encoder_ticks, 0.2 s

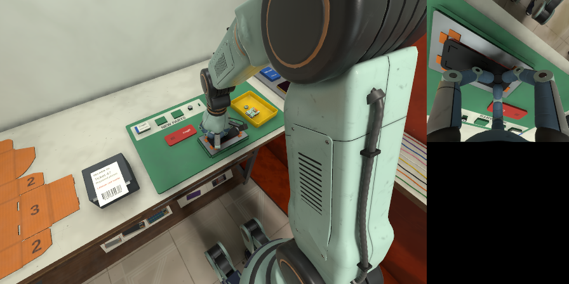R joints 9 12 117 3 40 -102, 393 -60 827, 1 0 -100, -2 100 0, 17, tips 0 -17 131, 15 8 131, -14 8 131. Torso joints 144. Base. Camera 45 171 1385, 50 -32 -81, -53 -84 0
2147,2183,3377,2084,2499,888,17,0,-17,131,15,8,131,-14,8,131,144,0,0,2048

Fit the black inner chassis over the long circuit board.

2147,2197,3378,2086,2486,886,2,0,-11,128,6,2,124,-4,4,125,143,0,0,2048
